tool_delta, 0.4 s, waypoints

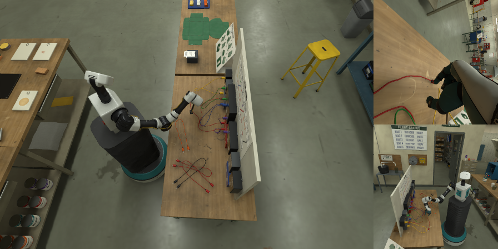R -13 1442 991, 32 86 40, -85 7 53, 19, tips 15 23 124, 15 71 125, 6 43 74, -10 40 66, -22 39 60. Base. Camera 1562, -4 88 47, 100 5 0

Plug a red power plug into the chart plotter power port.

R462614545472500466499t500500500i500500500m500500500r500500499l500500500
